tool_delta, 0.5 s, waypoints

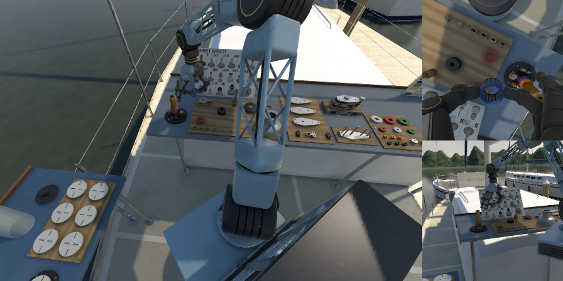R -92 589 785, 1 100 0, -97 1 -25, 39, tips 0 -34 158, 30 94 176, 0 29 160, -30 95 176. Base. Camera 770, 0 79 61, 100 0 0

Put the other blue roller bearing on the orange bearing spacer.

R460612496500500500486t500505498i500500500m500492497r500500500 B500500500
